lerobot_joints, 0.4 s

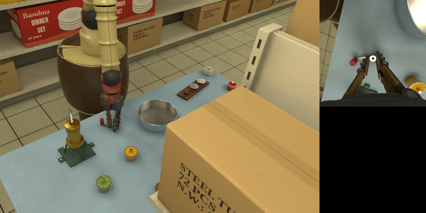R joints 37 19 35 112 0 14 42, 366 -251 26, -1 0 -100, 98 20 -1, 20. Torso joints 275. Base. Camera 1043 -973 977, -39 66 -64, 82 57 8
{"j1.pos": 36.9, "j2.pos": 19.0, "j3.pos": 34.8, "j4.pos": 112.3, "j5.pos": -0.3, "j6.pos": 14.1, "j7.pos": 42.0, "grip.pos": 15, "t1.pos": 274.7, "forward.pos": 0.0, "left.pos": 0.0, "turn_left.pos": 0.0}

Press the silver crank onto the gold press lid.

{"j1.pos": 37.0, "j2.pos": 18.5, "j3.pos": 34.6, "j4.pos": 112.6, "j5.pos": 0.1, "j6.pos": 14.5, "j7.pos": 41.5, "grip.pos": 0, "t1.pos": 274.6, "forward.pos": -0.1, "left.pos": -0.2, "turn_left.pos": 0.0}
